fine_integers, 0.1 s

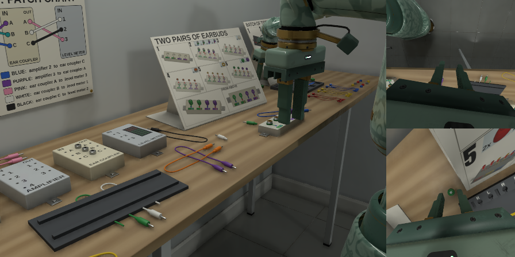R 576 -483 48, 17 -9 -98, -58 -81 -2, 32. L 308 426 189, -1 0 -100, 45 89 0, 29. Base. Camera 211 1090 405, 38 -86 -35, -92 -40 0
57618,-48336,4758,29399,-9532,2930,3228,30820,42600,18935,-7298,-30432,-15,2926,0,0,0

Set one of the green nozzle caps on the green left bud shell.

57736,-48249,3858,29369,-9536,3084,3228,30812,42635,18936,-7294,-30435,-7,2926,5,-1,0
